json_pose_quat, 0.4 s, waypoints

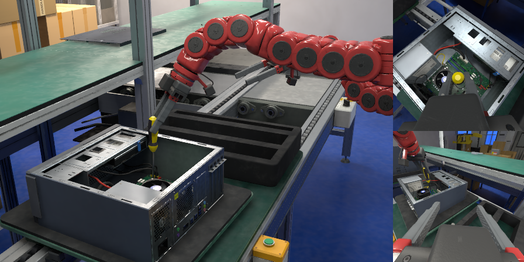R 704 -182 1126, 70 64 -32, 67 -74 -4, 80. L 814 188 1084, 42 35 -84, 69 -72 4, 23. Camera 237 1121 1518, 40 -83 -38, -90 -43 -1
{"right": {"position": [0.704, -0.182, 1.126], "rotation": [0.224, -0.762, -0.280, -0.539], "gripper": 0.080}, "left": {"position": [0.814, 0.188, 1.084], "rotation": [0.088, -0.887, -0.362, -0.273], "gripper": 0.023}}

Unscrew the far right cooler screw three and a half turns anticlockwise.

{"right": {"position": [0.702, -0.182, 1.127], "rotation": [0.223, -0.762, -0.280, -0.540]}, "left": {"position": [0.819, 0.194, 1.106], "rotation": [0.039, -0.943, -0.155, -0.291], "gripper": 0.000}}
